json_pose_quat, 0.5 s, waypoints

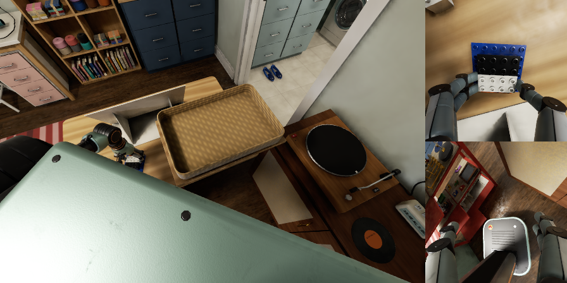R 169 -175 764, 48 34 -81, 0 -92 -39, 126, tips 0 -75 146, 12 74 147, -12 74 147. L 279 506 873, 0 -1 -100, -37 93 0, 59, tips 0 40 145, 12 -36 146, -12 -36 146. Base. Camera 109 24 1668, 44 18 -88, 37 -93 0
{"right": {"position": [0.169, -0.175, 0.764], "rotation": [0.191, -0.950, 0.051, -0.243], "gripper": 0.126, "thumb": [0.000, -0.075, 0.146], "index": [0.012, 0.074, 0.147], "middle": [-0.012, 0.074, 0.147]}, "left": {"position": [0.279, 0.506, 0.873], "rotation": [0.001, 0.190, -0.982, 0.003], "gripper": 0.059, "thumb": [0.000, 0.040, 0.145], "index": [0.012, -0.036, 0.146], "middle": [-0.012, -0.036, 0.146]}, "base": [0.000, 0.000, 0.000]}

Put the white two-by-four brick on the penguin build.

{"right": {"position": [0.170, -0.175, 0.765], "rotation": [0.190, -0.950, 0.051, -0.242]}, "left": {"position": [0.279, 0.506, 0.874], "rotation": [0.000, 0.190, -0.982, 0.002], "gripper": 0.072, "thumb": [0.000, 0.046, 0.145], "index": [0.012, -0.043, 0.146], "middle": [-0.012, -0.043, 0.146]}}
